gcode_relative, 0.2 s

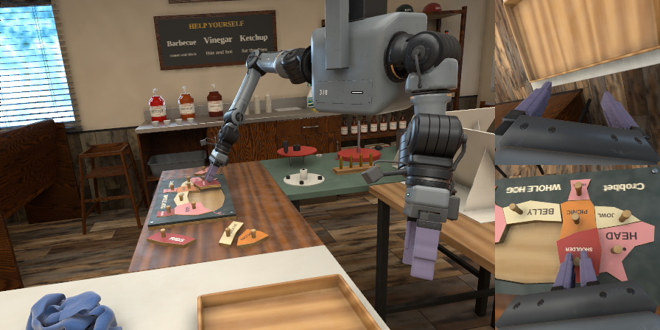R 297 -564 59, 51 -12 -85, -24 -97 0, 15. L 434 468 173, 34 13 -93, -73 -59 -35, 94. Base. Camera 911 740 487, -51 -82 -26, -83 55 -7

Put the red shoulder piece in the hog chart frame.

T1 G91 G1 X0.1 Y0.2 Z-5.2 A0.0 B0.0 C0.0 S0.4
